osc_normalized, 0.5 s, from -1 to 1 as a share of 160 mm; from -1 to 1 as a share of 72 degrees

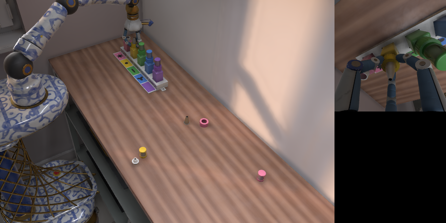R 656 143 114, -1 1 -100, -84 -54 0, 31, tips 0 -23 146, 23 9 146, -18 15 146. Base. Camera -31 -1300 1110, 38 62 -69, 85 -52 1

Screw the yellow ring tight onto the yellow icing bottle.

[-0.007, 0.002, -0.001, 0.000, -0.001, 0.039, 0.77, 0.000, -0.099, 0.050, 0.142, 0.053, 0.087, -0.107, 0.092, 0.081, 0.000, 0.000, 0.000]
